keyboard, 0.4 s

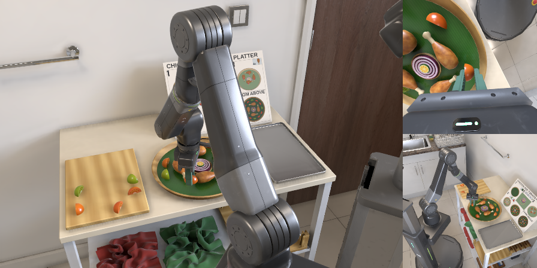R -46 810 950, 0 100 0, -18 0 -98, 20. Base. Camera 866, -1 56 83, 100 1 0

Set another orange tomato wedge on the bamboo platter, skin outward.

> d10 f7 s4 q1 x4
